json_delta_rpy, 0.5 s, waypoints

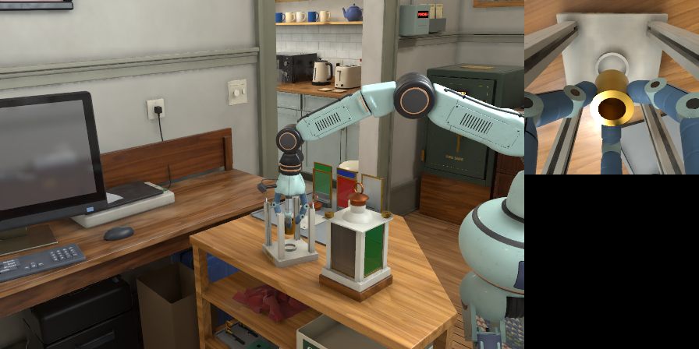R -126 -666 114, 0 -3 -100, -100 8 0, 28, tips 0 -22 146, 20 11 146, -19 11 146. Base. Camera 1260 -651 693, -95 -6 -30, -6 100 -3

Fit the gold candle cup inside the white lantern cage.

{"arm": {"position": {"x": 0.1, "y": 0.2, "z": -38.6}, "rotation": {"roll": -0.3, "pitch": 0.1, "yaw": 0.0}, "grip": 0.10, "thumb": {"thumb_x": -1.0, "thumb_y": 15.6, "thumb_z": -7.0}, "index": {"index_x": -19.0, "index_y": -9.0, "index_z": -10.0}, "middle": {"middle_x": 21.0, "middle_y": -11.0, "middle_z": -12.0}}, "base": {"forward": 0.0, "left": 0.2, "turn_left": 0.0}}
